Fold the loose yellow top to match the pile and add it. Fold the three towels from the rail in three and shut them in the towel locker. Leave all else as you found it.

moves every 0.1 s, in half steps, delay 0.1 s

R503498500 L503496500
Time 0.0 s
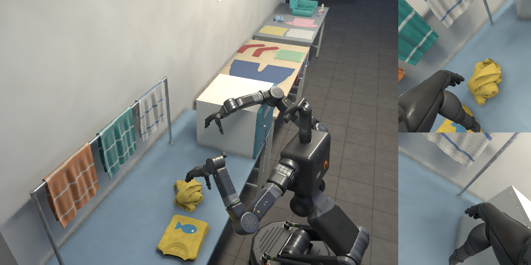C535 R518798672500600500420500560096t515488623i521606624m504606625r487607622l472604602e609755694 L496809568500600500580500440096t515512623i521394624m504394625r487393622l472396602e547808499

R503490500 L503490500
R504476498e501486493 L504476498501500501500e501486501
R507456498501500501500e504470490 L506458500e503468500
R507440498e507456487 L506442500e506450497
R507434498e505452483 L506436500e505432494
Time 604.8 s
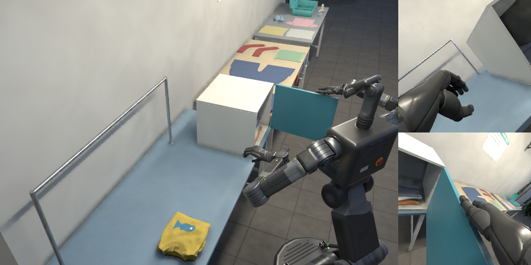C535 R696781724475595518460473587000t564596580i523580605m504584611r487579606l469569591e780754647 L568811619457582537562557446032t515477625i521430625m504430625r487429622l473427609e560784521

R473496441499490499500
R470498444500490500500
R466498446500490500500
R462498447500488500500
R459498450499488501500
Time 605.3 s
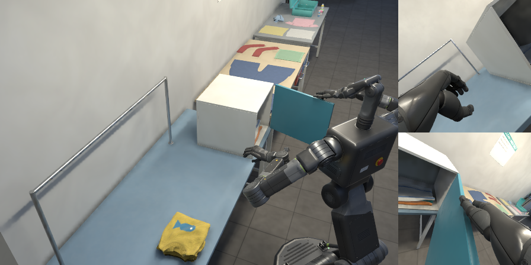C535 R689780710474595516452473584000t564596580i523580605m504584611r487578606l469569591e782753645 L568811619457582537562557446032t515477625i521430625m504430625r487429622l472427609e560784521

R457498452500486500500
R456498453500486500500
R455498455500486500500
R452498458500486500500
R449498461500484500500
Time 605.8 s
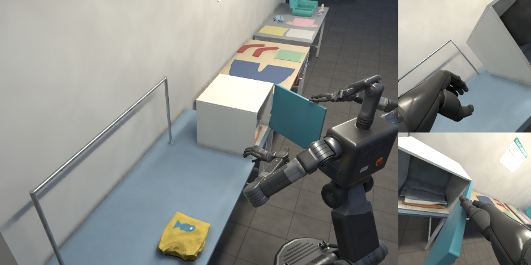C535 R677780698472595513443473577000t564596580i523580605m504584611r487578606l469569591e778757648 L568811619457582537562557446032t515477625i521430625m504430625r487429622l472427609e560784521

R448498462500484500500
R448498465500484500500
R445500468500484500500
R442498471500484500500e460518525
R443498474500484500500
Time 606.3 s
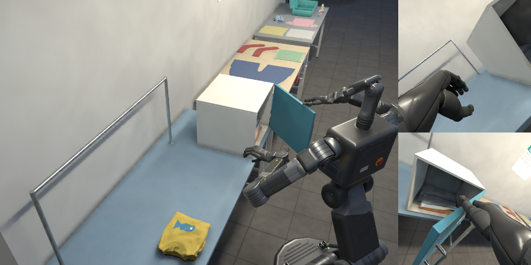C535 R666780691471595510434473570000t564596580i523580605m504584611r487578606l469569591e772761652 L568811619457582537562557446032t515477625i521430625m504430625r487429622l472427609e560784521

R443498476499486501500
R440498479499486501500
R440498482500488500500
R439500484500488500500
R439498486500488500500
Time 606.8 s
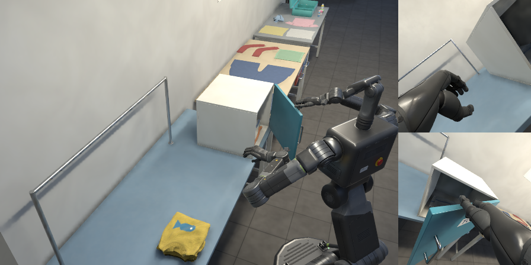C535 R650780685470595505425473561000t564596580i523580605m504584611r487579606l469569591e757767659 L568811619457582537562557446032t515477625i521430625m504430625r487429622l472427609e560784522

R442498492500488500500
R445498495500490500500
R446498496501492501500
R448498497501492501500
R450498497500492500500
